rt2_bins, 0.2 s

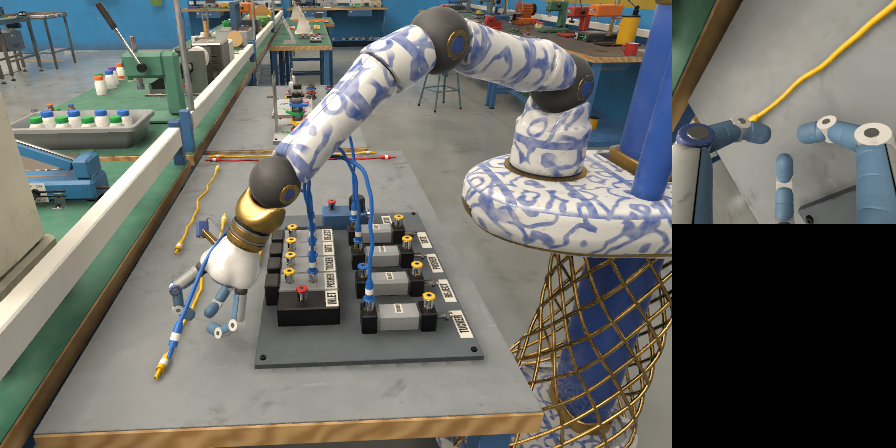R 716 313 838, 50 13 -86, -83 -22 -51, 29, tips 0 -23 133, 20 11 132, -19 12 132. Base. Camera 536 926 1309, -4 -89 -45, -100 5 -1

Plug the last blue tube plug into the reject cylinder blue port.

0 130 129 118 128 128 128 203 128 128 128 128 128 128 128 128 128 128 128 128
